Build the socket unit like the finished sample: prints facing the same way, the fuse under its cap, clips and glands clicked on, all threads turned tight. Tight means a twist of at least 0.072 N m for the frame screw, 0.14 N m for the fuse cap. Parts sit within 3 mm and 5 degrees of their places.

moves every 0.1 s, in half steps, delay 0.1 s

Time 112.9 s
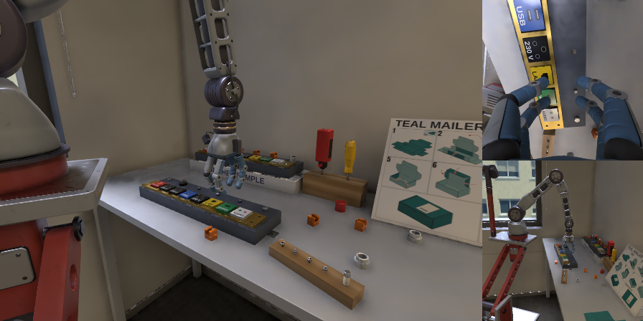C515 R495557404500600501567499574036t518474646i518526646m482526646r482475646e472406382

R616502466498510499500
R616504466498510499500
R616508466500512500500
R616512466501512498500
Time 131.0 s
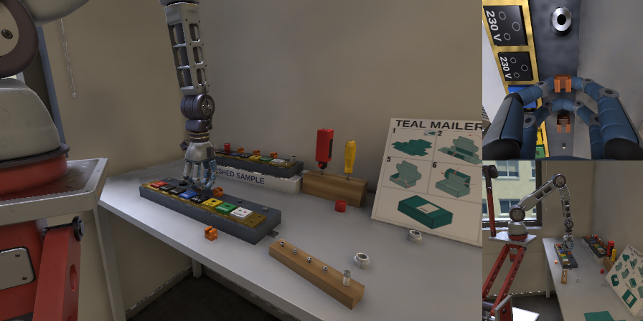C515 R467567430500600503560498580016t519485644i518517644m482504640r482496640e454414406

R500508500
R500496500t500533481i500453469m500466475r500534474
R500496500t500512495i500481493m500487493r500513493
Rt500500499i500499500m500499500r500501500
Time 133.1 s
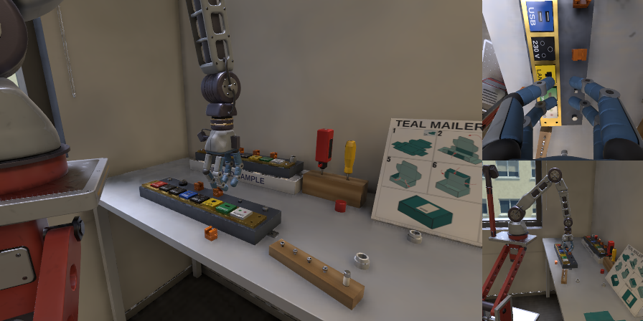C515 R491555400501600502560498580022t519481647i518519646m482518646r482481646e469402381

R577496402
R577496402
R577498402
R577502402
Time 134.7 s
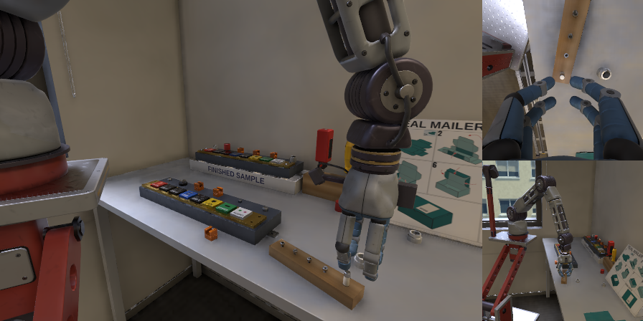C515 R546561330501600501560499580022t519481647i518519646m482519647r482481646e498417331

hold
hold
hold
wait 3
R500512500
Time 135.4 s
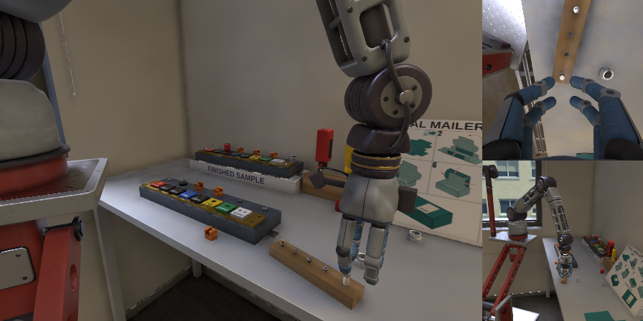C515 R546562330502600501560499580022t519481647i518519646m482519647r482481646e499417331

R501524498
R501528498
R500526500
R500520500
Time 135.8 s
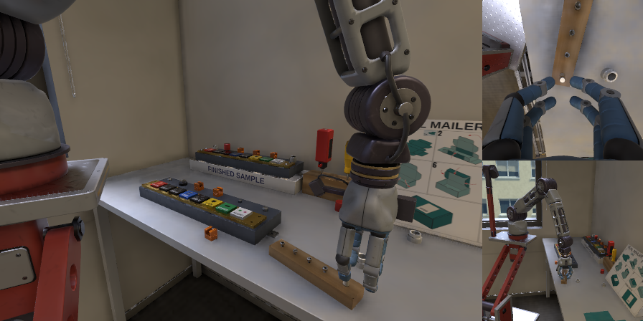C515 R546566330501600501560499580022t519481647i518519646m482519647r482481646e501421331

R500512500t500502500i500499500m500498500r500501500
R500506500t500505500i500496500m500495500r500504500
Rt500505500m500495500
Rt500505500i500496500m500495500r500504500
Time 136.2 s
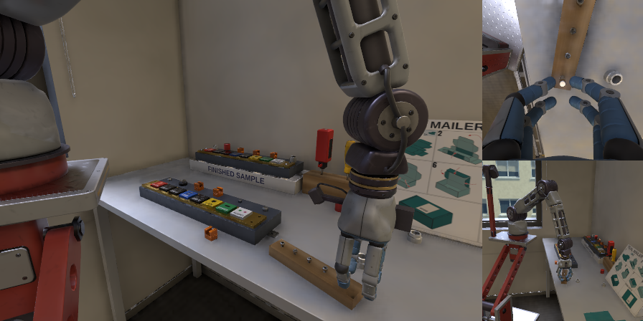C515 R546569330502600501560499580017t519484647i518517646m482516647r482483646e502423331

Rt500505500i500496500m500495500r500504500
Rt500505500i500496500m500495500r500504500
Rt500505500i500496500m500495500r500504500
Rt500500499i500501500m500495500r500504500
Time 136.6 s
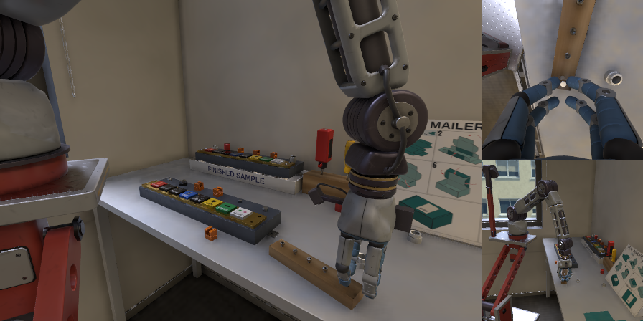C515 R546569330502600501560499580008t519490647i518513647m482511647r482488646e502423331

Rt500499500m500495500r500504501
Rm500495500r500504501
Rr500505500
Rt500504499i500496499m500496498r500505498
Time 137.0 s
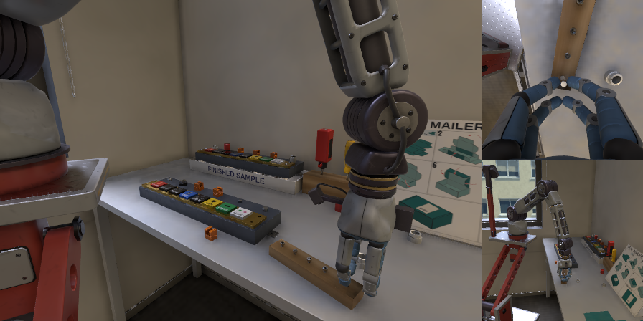C515 R546569330502600501560499580009t519489647i518515646m482506647r482491648e502423331

Rt500508497i500489497m500490495r500510495
Rt500501499i500500501m500498499r500504499
Rt500504498i500496498m500493497r500507497
Rt500508496i500490495m500488494r500513494
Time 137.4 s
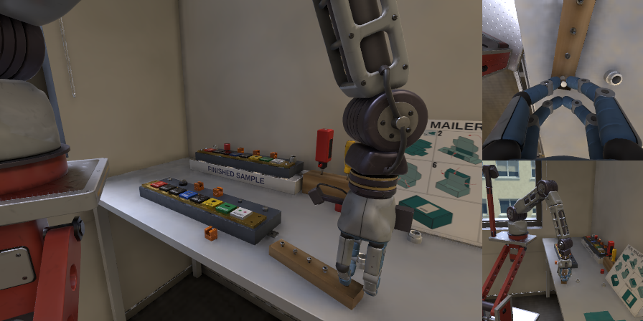C515 R546569330502600501560499580007t519490647i518514647m482505647r482493647e502423331

R500498500t500511495i500485493m500483491r500517491
R500484500t500510496m500484492r500516492
R497468505
R484460521
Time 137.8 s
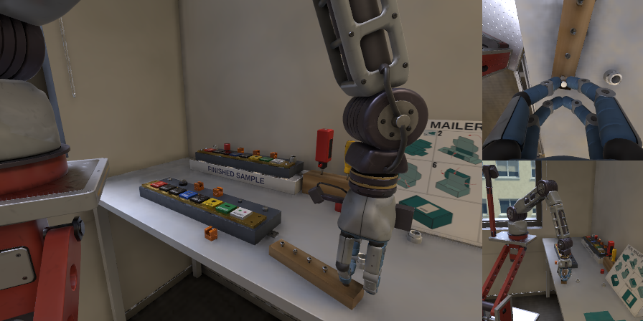C515 R546566330502600501560498580005t519492646i518512646m482505646r482494646e500420331

R466458540
R445460564
R430466583
R422474592
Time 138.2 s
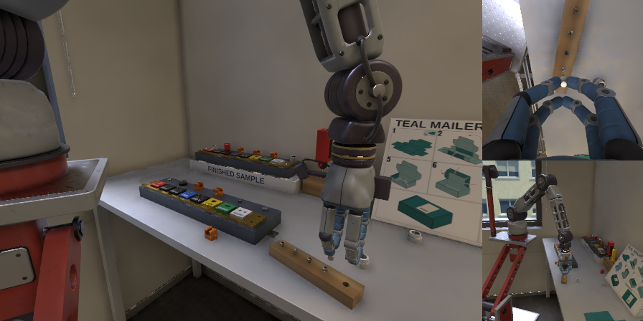C515 R537558341502600501560498580005t519492646i518512646m482505646r482494646e493410339

R419478593
R421484594
R420486596
R420488596
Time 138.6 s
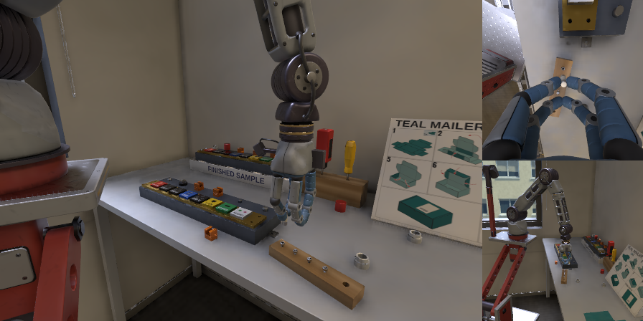C515 R520554361502600500560499580005t519492646i518512646m482505646r482494646e484403354

R420492596
R420494596
R420494596501500503500
R420496596
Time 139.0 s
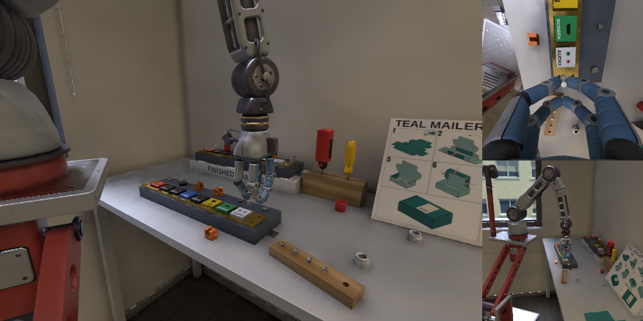C515 R502552381502600500560499580005t519492646i518512646m482505646r482494646e474400369

R420498596
R420498596
R420500596
R420502596
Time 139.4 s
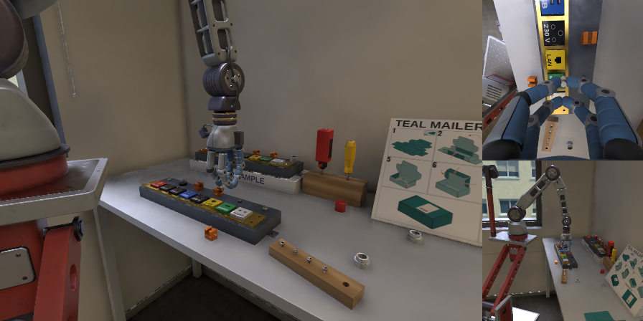C515 R485551402501600500560499580005t519492646i518512646m482505646r482494646e462399384

R421504597
R421504597
R420506596
R422510592
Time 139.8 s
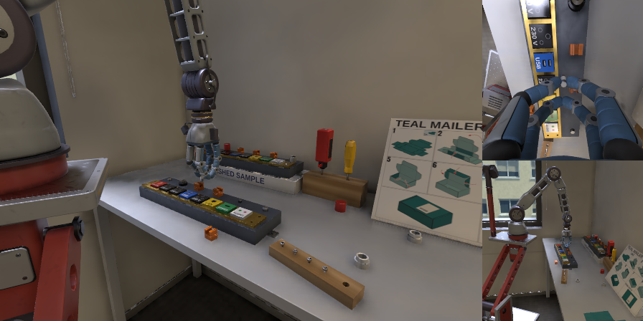C515 R468552422501600501560499580005t519492646i518512646m482505646r482494646e448401397

R428514584
R440516568
R456518552
R476520529
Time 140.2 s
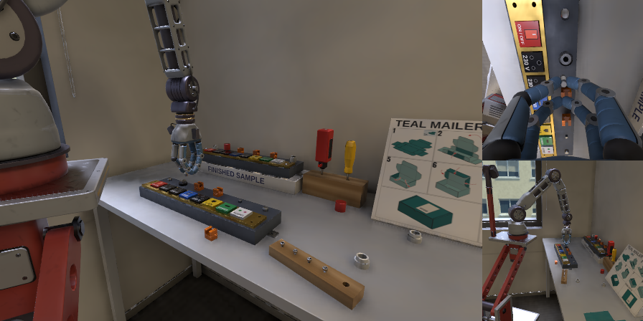C515 R453555439501600501560499580005t519492646i518512646m482505646r482494646e439406406

R491520513
hold
R500504500
hold
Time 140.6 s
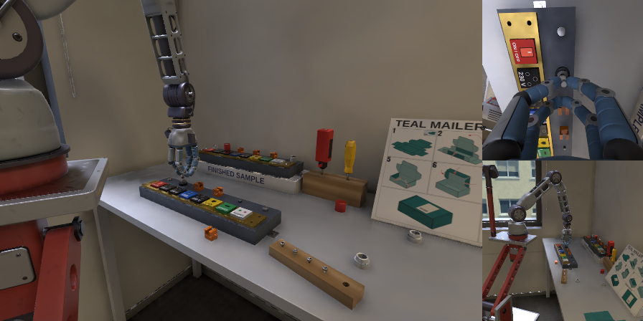C515 R451558442501600501560499580005t519492646i518512646m482505646r482494646e439408408

hold
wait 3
R500500500501500498500
R499502497502500494500
R497506498503500492500
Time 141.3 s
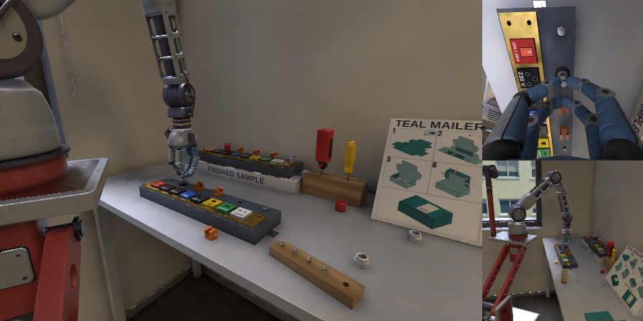C515 R451558442502600502560498580005t519492646i518512646m482505646r482494646e438408409

R497508498
R500510500
R500510500
R500512500
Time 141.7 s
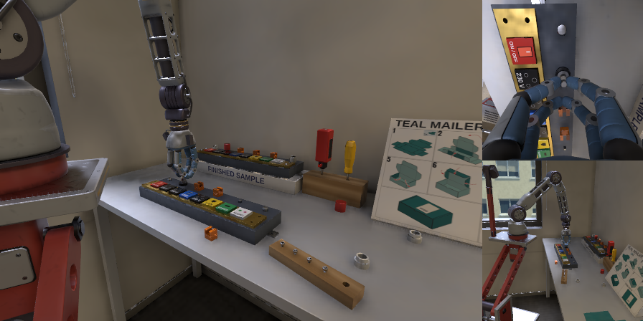C515 R451560441504600503560495580005t519492646i518512646m482505646r482494646e438409410

R500510500
R502510501
R500510500
R500508500
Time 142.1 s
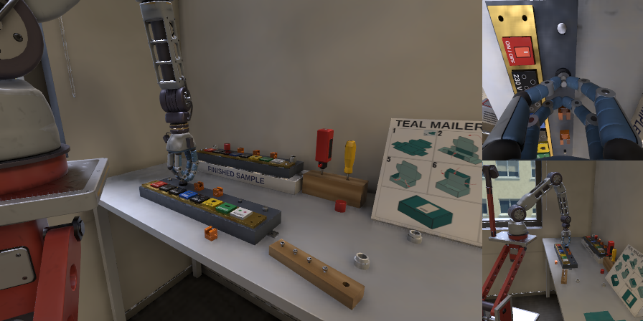C515 R451563441504600503560495580005t519492646i518512646m482505646r482494646e438411411

R500504500
hold
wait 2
Rt500505498i500493498m500492497r500508497
Rt500501500i500499500m500499500r500501500
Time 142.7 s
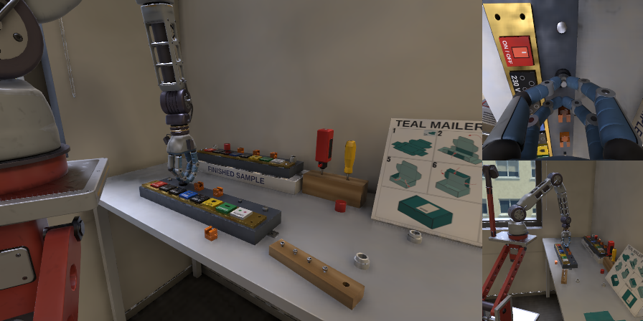C515 R451563441504600503560495580005t519492646i518512646m482505646r482494646e438411411

Rt500499500i500501500m500501500r500499500
hold
Rt500499499i500501499m500501499r500499499
hold
Rt500495500i500505500m500505500r500495500
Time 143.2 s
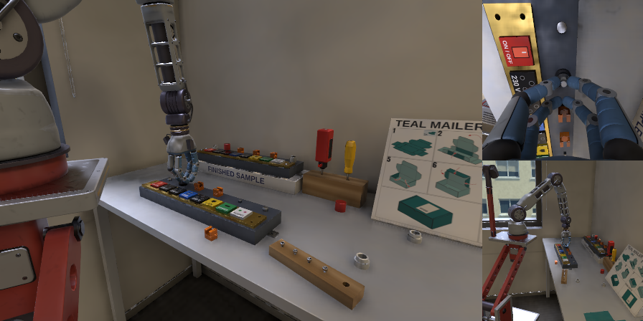C515 R451563441504600503560495580009t519490646i518515646m482507647r482491647e438411411

Rt500494500i500507500m500510500r500492500
hold
Ri500502501
R500492500499500502500t500497500i500502501m500504500r500496500
